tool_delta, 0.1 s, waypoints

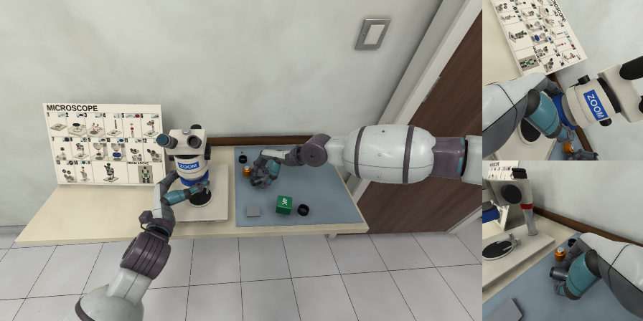R 69 584 526, -42 88 -21, -44 0 90, 23, tips 22 28 153, 22 88 155, 9 55 93. L -150 482 440, 69 2 73, 72 -17 -67, 86, tips 20 -12 156, 34 -114 157, 9 -121 155. Base. Head -3 43. Camera 1351, 0 68 73, 100 0 0

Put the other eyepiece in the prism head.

R499501502500500500498t500502500i500499500m499500500 L500500500500500500485t501491501i499509501m500501500 B500500500 E501500
